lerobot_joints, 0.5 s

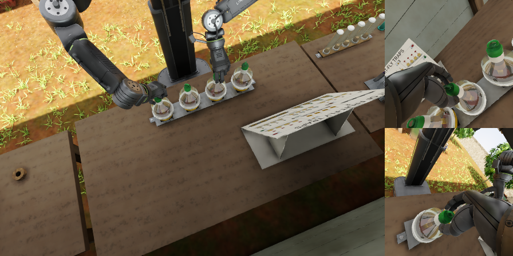R joints 83 43 -107 69 130 -79 -111, 504 -234 155, 0 0 -100, -59 81 0, 34, tips 12 16 104, 20 62 105, 5 63 106, -8 34 56, -18 33 50. L joints 85 23 -111 107 38 -70 97, 504 14 156, 1 0 -100, -100 8 -1, 34, tips 12 -16 104, 20 -62 106, 5 -62 105, -8 -33 55, -18 -33 50. Torso joints 815. Base. Camera 957 -201 841, -38 6 -92, 35 93 -8
{"right_j1.pos": 83.4, "right_j2.pos": 42.8, "right_j3.pos": -106.6, "right_j4.pos": 68.9, "right_j5.pos": 130.2, "right_j6.pos": -78.7, "right_j7.pos": -110.9, "right_grip.pos": 42, "right_thumb_x.pos": 12.4, "right_thumb_y.pos": 16.0, "right_thumb_z.pos": 104.1, "right_index_x.pos": 20.2, "right_index_y.pos": 62.4, "right_index_z.pos": 105.1, "right_middle_x.pos": 5.3, "right_middle_y.pos": 63.0, "right_middle_z.pos": 105.5, "right_ring_x.pos": -8.1, "right_ring_y.pos": 33.5, "right_ring_z.pos": 55.6, "right_little_x.pos": -17.9, "right_little_y.pos": 32.9, "right_little_z.pos": 50.3, "left_j1.pos": 85.2, "left_j2.pos": 22.9, "left_j3.pos": -110.8, "left_j4.pos": 107.0, "left_j5.pos": 38.5, "left_j6.pos": -69.6, "left_j7.pos": 96.6, "left_grip.pos": 42, "left_thumb_x.pos": 12.2, "left_thumb_y.pos": -15.6, "left_thumb_z.pos": 104.4, "left_index_x.pos": 20.3, "left_index_y.pos": -62.4, "left_index_z.pos": 105.8, "left_middle_x.pos": 5.1, "left_middle_y.pos": -62.4, "left_middle_z.pos": 105.2, "left_ring_x.pos": -8.3, "left_ring_y.pos": -33.4, "left_ring_z.pos": 54.9, "left_little_x.pos": -17.9, "left_little_y.pos": -32.6, "left_little_z.pos": 49.7, "t1.pos": 814.6, "forward.pos": 0.0, "left.pos": 0.0, "turn_left.pos": 0.0}

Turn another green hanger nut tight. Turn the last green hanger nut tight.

{"right_j1.pos": 85.0, "right_j2.pos": 45.9, "right_j3.pos": -108.8, "right_j4.pos": 73.2, "right_j5.pos": 132.1, "right_j6.pos": -71.9, "right_j7.pos": -103.3, "right_grip.pos": 25, "right_thumb_x.pos": 12.4, "right_thumb_y.pos": 20.9, "right_thumb_z.pos": 104.1, "right_index_x.pos": 20.2, "right_index_y.pos": 54.5, "right_index_z.pos": 105.1, "right_middle_x.pos": 5.3, "right_middle_y.pos": 54.0, "right_middle_z.pos": 105.0, "right_ring_x.pos": -8.1, "right_ring_y.pos": 33.5, "right_ring_z.pos": 55.6, "right_little_x.pos": -17.5, "right_little_y.pos": 33.2, "right_little_z.pos": 49.5, "left_j1.pos": 86.1, "left_j2.pos": 25.1, "left_j3.pos": -111.6, "left_j4.pos": 107.7, "left_j5.pos": 38.7, "left_j6.pos": -63.1, "left_j7.pos": 89.9, "left_grip.pos": 10, "left_thumb_x.pos": 12.3, "left_thumb_y.pos": -23.0, "left_thumb_z.pos": 104.4, "left_index_x.pos": 20.3, "left_index_y.pos": -54.8, "left_index_z.pos": 105.4, "left_middle_x.pos": 5.0, "left_middle_y.pos": -53.8, "left_middle_z.pos": 105.2, "left_ring_x.pos": -8.3, "left_ring_y.pos": -33.4, "left_ring_z.pos": 55.0, "left_little_x.pos": -17.3, "left_little_y.pos": -32.6, "left_little_z.pos": 49.0, "t1.pos": 813.8, "forward.pos": 0.2, "left.pos": 0.0, "turn_left.pos": 0.0}
